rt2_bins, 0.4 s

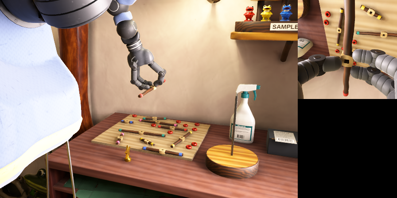R 692 -117 269, 35 -25 -90, 2 97 -26, 15, tips 0 -21 159, 15 17 160, -15 16 161. Base. Camera -331 -591 524, 87 42 -27, 43 -90 0

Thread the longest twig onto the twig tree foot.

0 112 80 148 129 134 186 255 128 128 128 128 128 128 128 128 128 128 128 128
